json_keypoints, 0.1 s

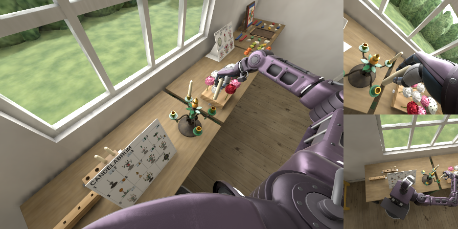R 541 -344 406, 0 0 -100, 84 55 0, 14, tips 13 25 105, 18 53 106, 3 51 105, -8 34 56, -18 33 50. Base. Camera 122 -18 832, 56 -11 -82, -19 -98 0
{"arm": {"points": [540.8, -344.0, 525.8, 526.4, -353.7, 405.9, 554.7, -335.1, 405.7], "thumb": [13.0, 25.4, 105.2], "index": [18.1, 53.0, 106.3], "middle": [2.8, 50.7, 105.0], "ring": [-8.1, 34.0, 55.7], "little": [-17.6, 33.2, 50.1]}, "base": [0.0, 0.0, 0.000]}

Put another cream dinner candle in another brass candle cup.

{"arm": {"points": [543.8, -366.4, 478.0, 534.4, -371.6, 358.1, 552.4, -361.7, 358.0], "thumb": [12.8, 36.5, 102.2], "index": [18.0, 50.0, 105.2], "middle": [3.4, 44.9, 102.5], "ring": [-8.2, 34.0, 56.0], "little": [-17.4, 33.3, 50.2]}}
